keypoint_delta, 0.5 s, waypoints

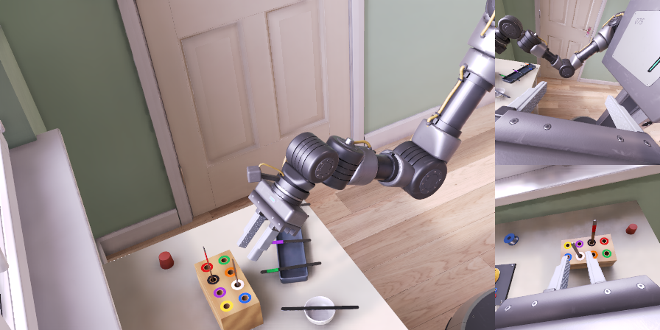R -99 796 723, -64 68 -37, -50 0 87, 30. L 385 659 565, -17 27 95, 98 -4 19, 110. Camera 948, -8 63 77, 99 13 0

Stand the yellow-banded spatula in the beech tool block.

R555461531527501457476501543 L500500500
